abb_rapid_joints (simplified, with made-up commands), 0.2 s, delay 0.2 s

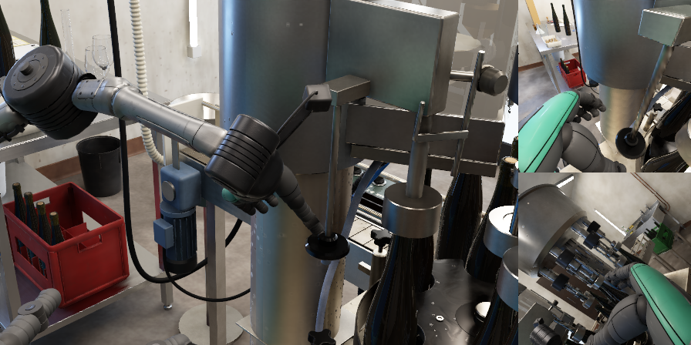R joints 39 11 19 136 46 -83 83, 455 -207 1392, 49 87 6, 87 -49 5, 96, tips 15 -12 123, 21 106 124, 4 106 125, -13 107 122, -28 104 102. L joints 125 8 -118 59 -96 115 -15, 594 181 1265, 52 29 -80, 49 -87 0, 84, tips 15 3 124, 21 -96 125, 4 -97 125, -13 -96 121, -27 -94 107. Torso joints 330. Camera 563 -542 1680, -2 89 -45, 100 3 1
T_ROB_R: MoveAbsJ [39.1,10.5,19.2,136.1,45.6,-83.4,82.7], v10, fine, tool0;
T_ROB_R: g_MoveTo 96.0;
T_ROB_R: Set_thumb [14.9,-12.0,123.1];
T_ROB_R: Set_index [21.1,105.6,124.2];
T_ROB_R: Set_middle [3.9,106.3,125.3];
T_ROB_R: Set_ring [-12.6,106.7,121.6];
T_ROB_R: Set_little [-28.1,104.4,102.2];
T_ROB_L: MoveAbsJ [125.2,8.0,-117.7,59.3,-95.9,114.9,-15.3], v10, fine, tool0;
T_ROB_L: g_MoveTo 84.3;
T_ROB_L: Set_thumb [15.1,2.9,124.3];
T_ROB_L: Set_index [21.2,-96.4,125.1];
T_ROB_L: Set_middle [3.9,-96.6,125.2];
T_ROB_L: Set_ring [-12.7,-95.9,121.2];
T_ROB_L: Set_little [-26.7,-93.8,107.4];
Set_torso [329.8];

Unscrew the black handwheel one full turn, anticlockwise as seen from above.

T_ROB_R: MoveAbsJ [39.2,10.6,19.1,136.0,45.5,-83.5,82.8], v10, fine, tool0;
T_ROB_L: MoveAbsJ [132.2,10.5,-118.5,67.4,-91.6,115.0,-16.1], v200, fine, tool0;
T_ROB_L: g_MoveTo 83.8;
T_ROB_L: Set_thumb [15.0,3.0,124.4];
T_ROB_L: Set_index [21.2,-96.5,125.0];
T_ROB_L: Set_middle [3.9,-96.2,125.2];
T_ROB_L: Set_ring [-12.6,-95.5,121.6];
T_ROB_L: Set_little [-27.3,-97.0,105.9];
